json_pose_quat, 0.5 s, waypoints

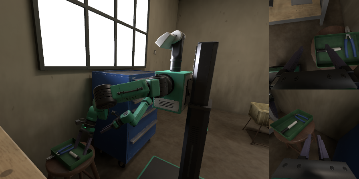R 491 166 562, 72 39 -57, 48 -88 0, 20. L 449 383 557, 1 47 -88, 100 -2 0, 80. Camera -155 760 1071, 53 -82 -21, -84 -55 4
{"right": {"position": [0.491, 0.166, 0.562], "rotation": [0.114, -0.859, -0.220, -0.449], "gripper": 0.020}, "left": {"position": [0.449, 0.383, 0.557], "rotation": [0.169, -0.694, -0.678, -0.171], "gripper": 0.080}}

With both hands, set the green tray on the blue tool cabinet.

{"right": {"position": [0.491, 0.166, 0.538]}, "left": {"position": [0.449, 0.386, 0.528], "rotation": [0.170, -0.693, -0.680, -0.172]}}
